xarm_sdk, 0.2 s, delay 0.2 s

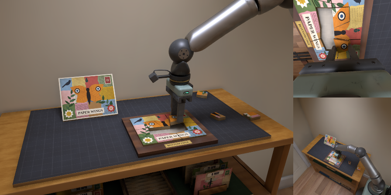R 612 -144 56, 0 0 -100, -1 -100 0, 39. Base. Camera 942 545 449, -28 -87 -40, -95 30 1
arm.set_servo_cartesian([612.0, -143.6, 55.8, -179.8, 0.1, -0.4])
arm.set_gripper_position(304)
base.move(0.0, 0.0, 0.0)

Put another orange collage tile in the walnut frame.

arm.set_servo_cartesian([612.2, -143.3, 50.6, -179.8, 0.1, -0.4])
arm.set_gripper_position(283)
